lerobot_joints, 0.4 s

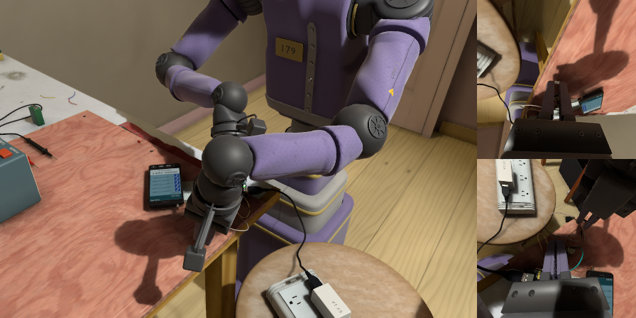R joints 48 27 -72 117 -162 63 12, 372 48 47, 56 48 -68, 82 -43 37, 2. L joints 62 13 -41 60 -124 94 48, 457 61 31, -4 -29 -96, 34 -91 26, 7. Torso joints 280. Camera 769 357 477, -66 -49 -57, -62 79 3
{"right_j1.pos": 48.1, "right_j2.pos": 27.3, "right_j3.pos": -72.0, "right_j4.pos": 116.7, "right_j5.pos": -162.5, "right_j6.pos": 63.2, "right_j7.pos": 11.6, "right_grip.pos": 2, "left_j1.pos": 61.5, "left_j2.pos": 12.8, "left_j3.pos": -41.4, "left_j4.pos": 60.5, "left_j5.pos": -124.2, "left_j6.pos": 94.0, "left_j7.pos": 48.5, "left_grip.pos": 10, "t1.pos": 279.7}

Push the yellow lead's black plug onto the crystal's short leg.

{"right_j1.pos": 48.1, "right_j2.pos": 27.2, "right_j3.pos": -72.0, "right_j4.pos": 116.7, "right_j5.pos": -162.5, "right_j6.pos": 63.2, "right_j7.pos": 11.6, "right_grip.pos": 0, "left_j1.pos": 58.6, "left_j2.pos": 14.6, "left_j3.pos": -35.8, "left_j4.pos": 61.0, "left_j5.pos": -120.9, "left_j6.pos": 92.9, "left_j7.pos": 59.2, "left_grip.pos": 12, "t1.pos": 279.7}
